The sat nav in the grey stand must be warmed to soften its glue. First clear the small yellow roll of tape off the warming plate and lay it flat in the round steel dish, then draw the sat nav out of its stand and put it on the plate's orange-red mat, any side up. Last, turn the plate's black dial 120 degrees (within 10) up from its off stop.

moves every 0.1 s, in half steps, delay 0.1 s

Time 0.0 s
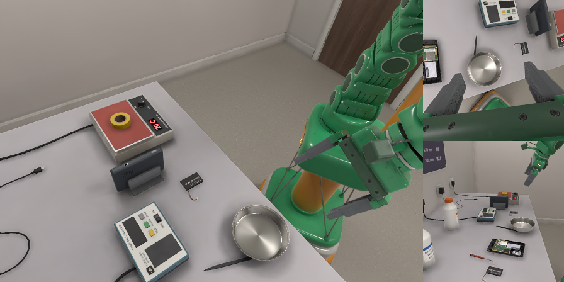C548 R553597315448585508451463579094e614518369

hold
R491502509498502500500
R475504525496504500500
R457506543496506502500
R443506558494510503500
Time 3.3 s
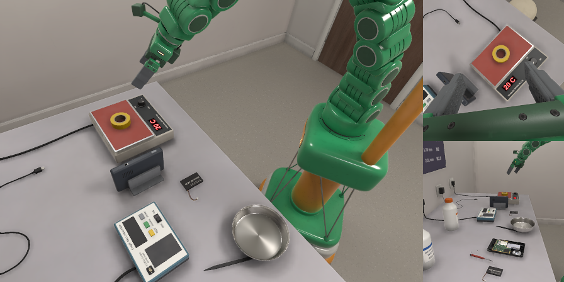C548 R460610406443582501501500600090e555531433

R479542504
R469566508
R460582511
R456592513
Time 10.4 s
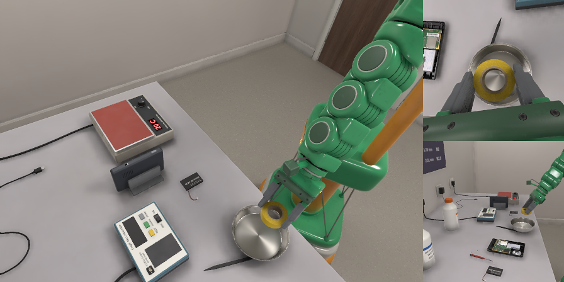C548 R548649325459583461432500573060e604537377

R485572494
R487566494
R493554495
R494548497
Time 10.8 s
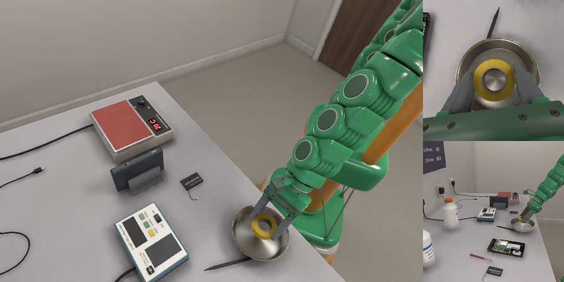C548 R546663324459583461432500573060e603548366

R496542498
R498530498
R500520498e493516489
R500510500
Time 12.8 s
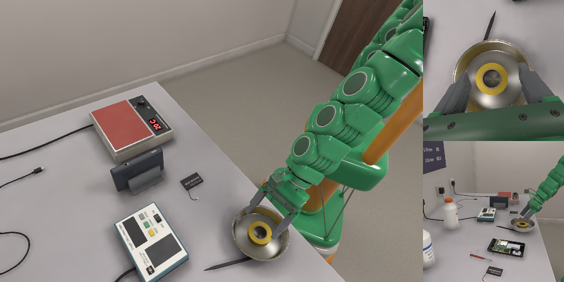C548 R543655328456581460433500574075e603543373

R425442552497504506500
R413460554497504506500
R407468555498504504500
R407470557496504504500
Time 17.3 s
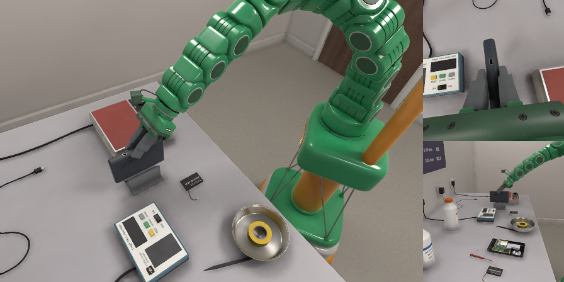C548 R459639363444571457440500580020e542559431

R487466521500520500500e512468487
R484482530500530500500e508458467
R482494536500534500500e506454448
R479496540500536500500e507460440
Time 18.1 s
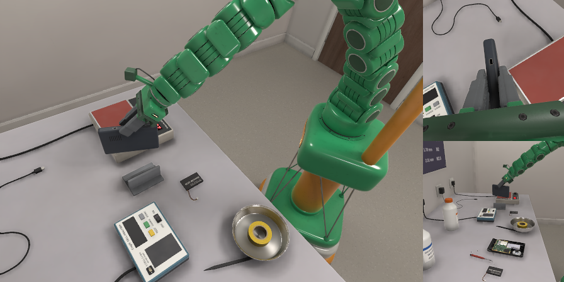C548 R451634378430571488482500598020e545546413

R478498546500538500500
R478498546500538500500
R479498544500536502500
R480498546500538500500
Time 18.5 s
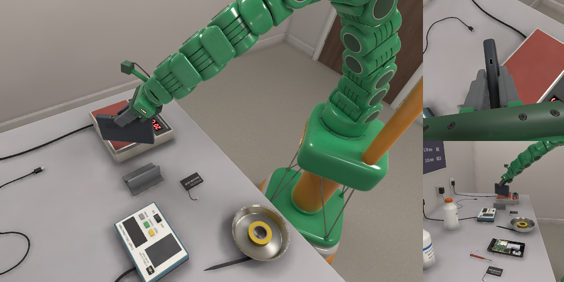C548 R446634388430571507510500600020e543547406

R483498540500538500500
R486500537500538500500
R486502535500538500500
R486500537500538500500
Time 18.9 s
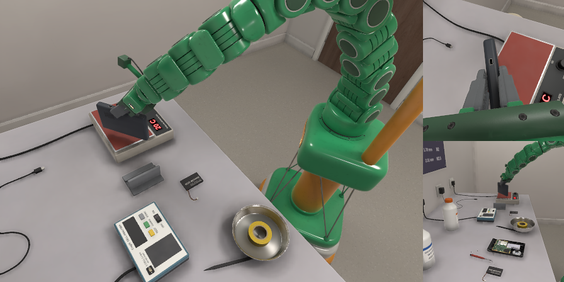C548 R442634396435571526537500593020e539550401

R488502537500538500500
R486502537500536500500
R485504539502538500500
R487504539500538500500
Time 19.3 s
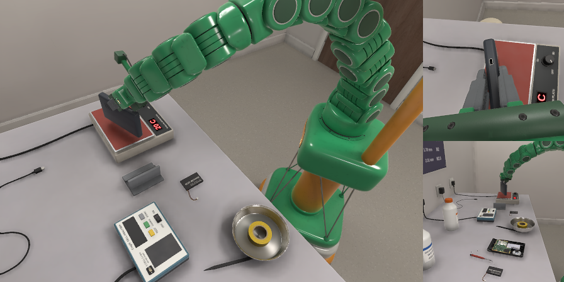C548 R439635405444571543561500579020e533555395

R488502537500536500500
R490506535500532500500
R493502525500524500500
R496502518500516500500
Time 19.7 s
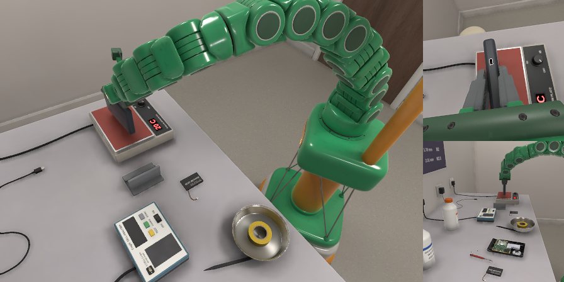C548 R437636412456571555578500563020e527561392

R497500508
hold
hold
R502516502
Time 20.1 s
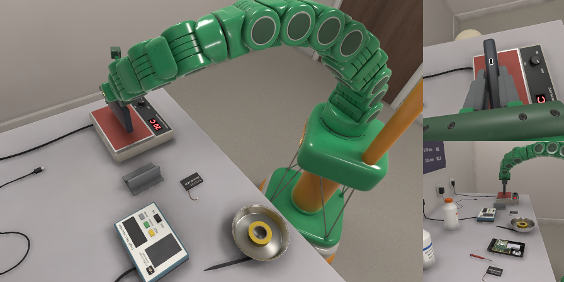C548 R436636413457571556580500561020e526562391

R500528502502502500500
R500528502
R500520500
hold
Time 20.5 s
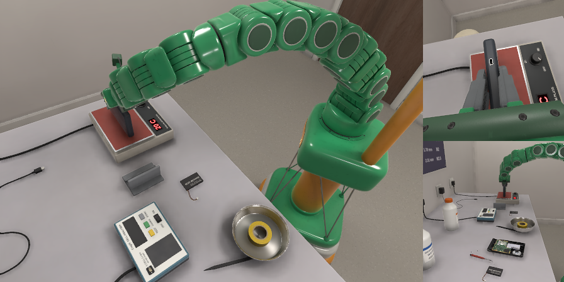C548 R436641413458570557580500560020e525565391

R500504500
hold
hold
R500498500
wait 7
R500500500500500500523
hold
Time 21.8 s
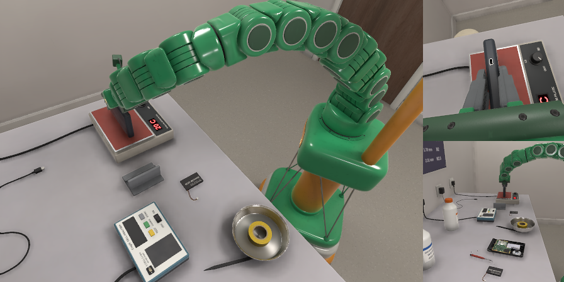C548 R436641413457570557580500560025e525565391

hold
hold
R502494500
R504478496
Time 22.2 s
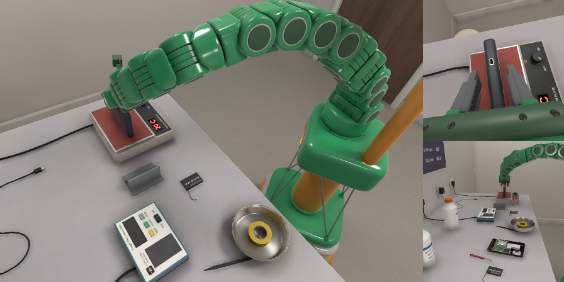C548 R436641413458570557580500560043e525565391

R507462495498500498500
R513458508493500493500
R519466528485500488500
R522486551478500483500
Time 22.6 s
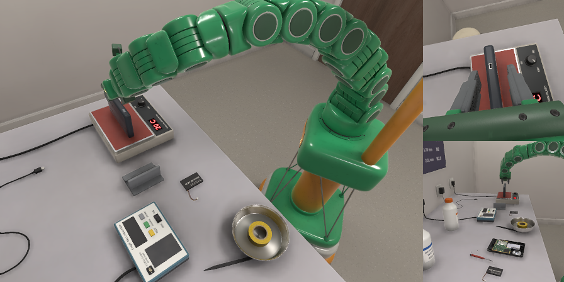C548 R439633415461575553580499560043e527558396

R523502563472500481500
R524510567470500478500
R523514563470498478500
R519522557470498478500
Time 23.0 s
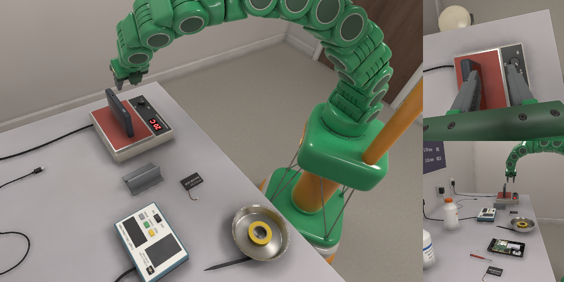C548 R443634427472588537580500560043e527554410

R519530547472500479500
R518544536472500479500
R513554526472500479500
R510560515472500479500e465562526
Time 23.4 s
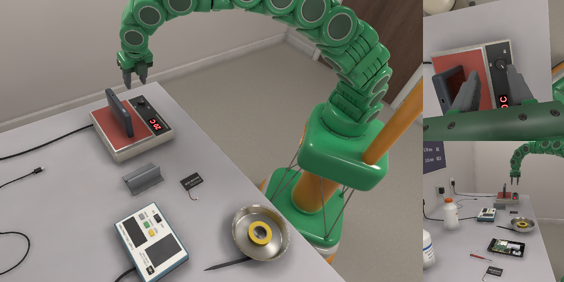C548 R447642437487598517579500561043e523557426

R507560507476500481500
R506546503484500486500
R502528502489500493500
R504516500495500495500
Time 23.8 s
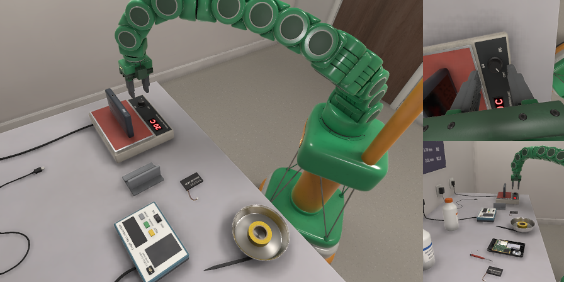C548 R449654438499600500579500561043e515571431

hold
hold
hold
hold
R500516500500500500496
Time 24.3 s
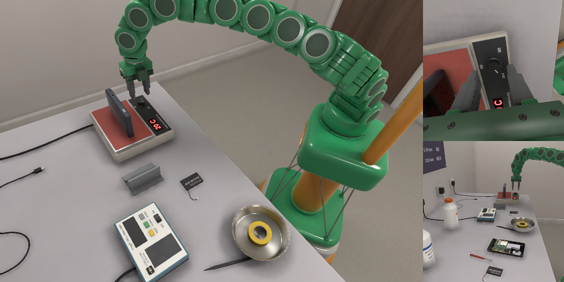C548 R449655438500600500579500561043e515571432

R500534498
R502538498
R502532500
R500518500e502512498
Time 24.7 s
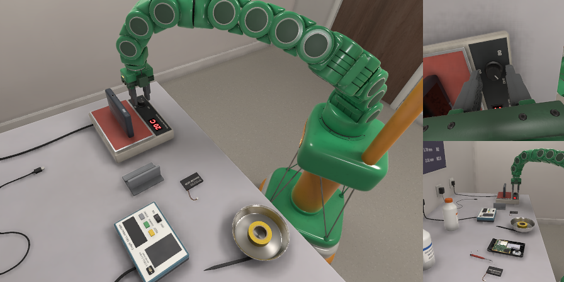C548 R449662438501600500579500561039e514574432

hold
hold
hold
R500498502500502500477
hold
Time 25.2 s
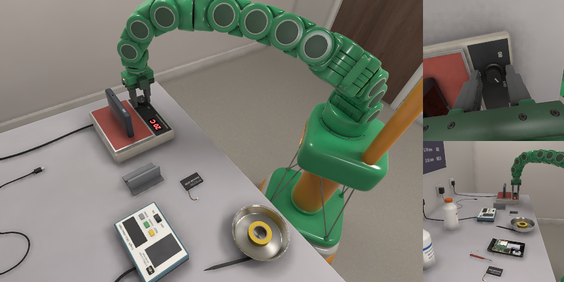C548 R449663438500600500579500561039e514575432

hold
hold
R500500500500504500500
R500500500500522500500
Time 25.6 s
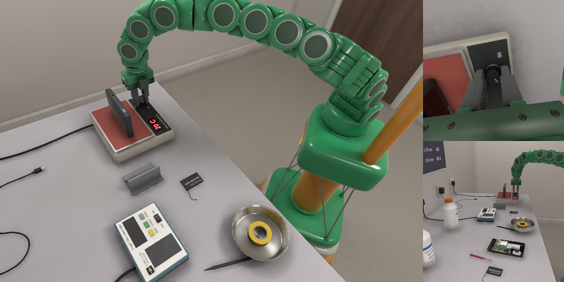C548 R449663438500600500580500560025e514575432

R500500500500546500500
R500500500500562500500e503526474
R498500500502572500500e504536466
R498500500502582500500e501546460
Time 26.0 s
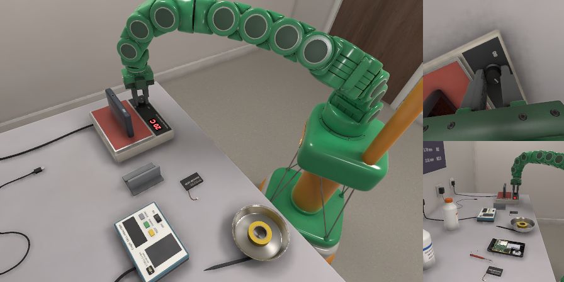C548 R449663438500600499594500534025e514578429

R500502500500592500500e501554460
R500502498500600500500e496560463
R500500498500602500500e495554473
R500500498500600500500
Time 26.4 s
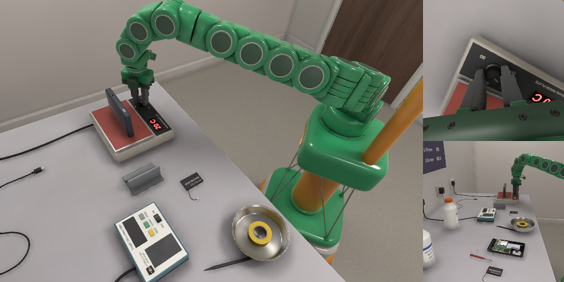C548 R449663438500600500595500468025e514589422

R500500498500596498500
R498502498500584498500e498496500
R500502498500574500500e501464510
R500500498500566500500e504452519
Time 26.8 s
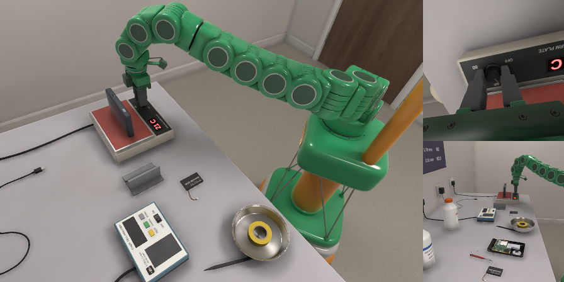C548 R449663438501600500546500411025e514591420

R500500498500558500500e501452524
R500500498498536500500e500468518
R500500498498514500500e499488510
hold
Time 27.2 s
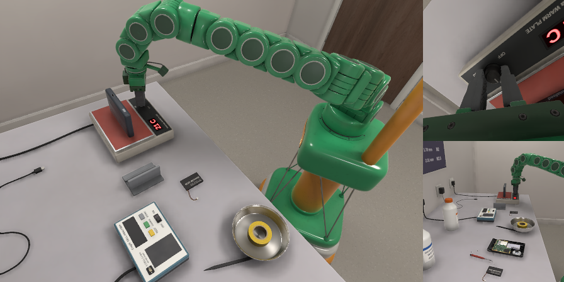C548 R449663438500600501512501401025e514585423

hold
R500500498498498500516
hold
hold
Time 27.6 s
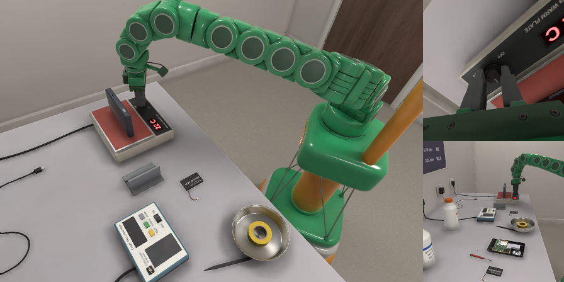C548 R449663438500600501512501401038e514585424

hold
R500496500
R502478500
R502458500e503464508
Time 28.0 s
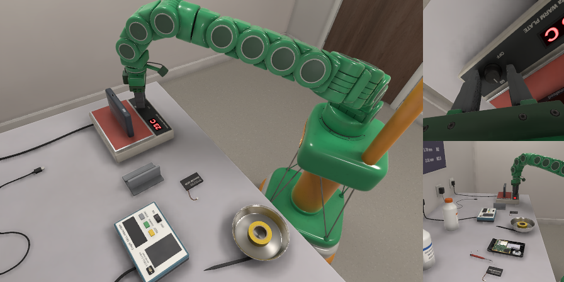C548 R449662438501600500512500401041e514585424

R505442505e508440521
R511432509e512440522
R515426510
R518424514
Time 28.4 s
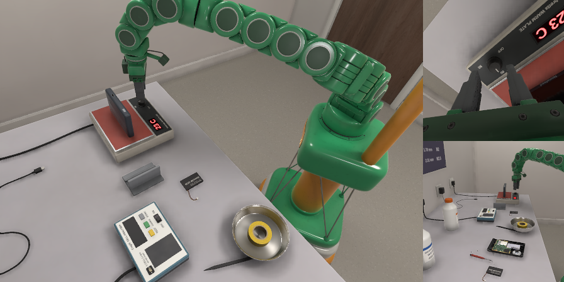C548 R451649439500600500513500401041e517572427

R522420517
R521434513e516448520
R513456508e511454523
R505478505e504474517
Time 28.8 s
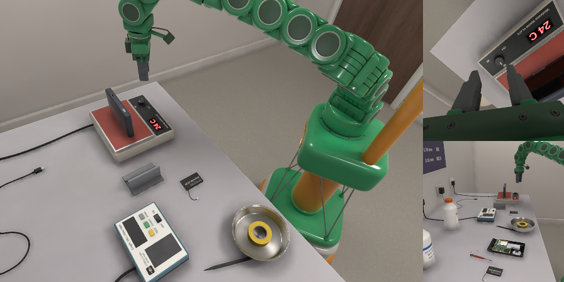C548 R455634442500600500513500401041e521560432

R502490504
hold
hold
hold
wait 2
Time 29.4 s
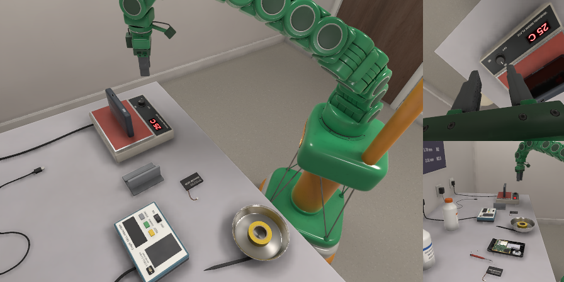C548 R455632442501600500513500401041e522559433

hold
hold
hold
hold
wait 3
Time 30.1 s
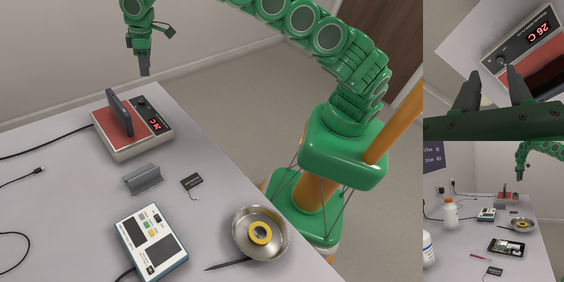C548 R455632442501600500513500401041e522559433

hold
hold
hold
hold
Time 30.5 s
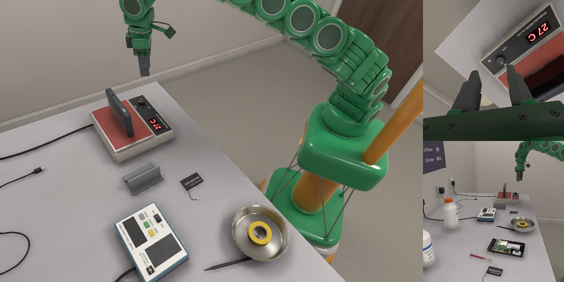C548 R455632442501600500513500401041e522559433

done
